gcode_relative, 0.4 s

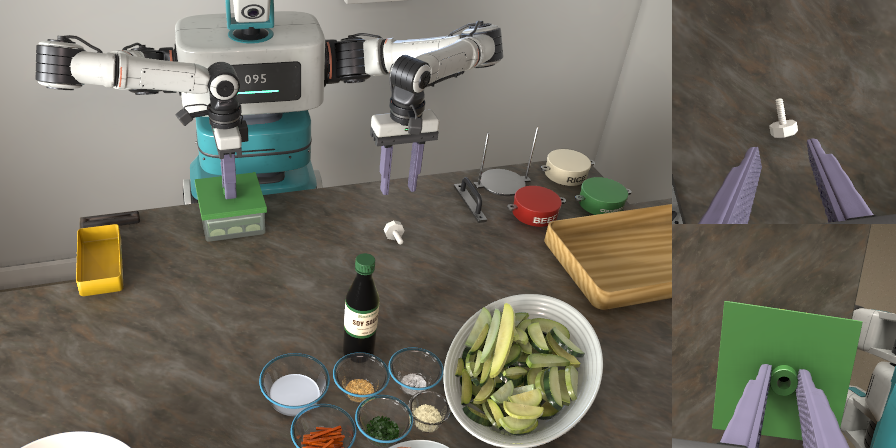R 287 -78 91, 0 0 -100, -100 -7 0, 27. L 401 272 142, 0 0 -100, 6 -100 0, 50. Base. Camera 1623 -128 1022, -77 17 -61, 19 98 3

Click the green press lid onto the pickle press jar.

T1 G91 G1 X-0.2 Y0.4 Z-13.2 A0.0 B0.0 C0.0 S0.4
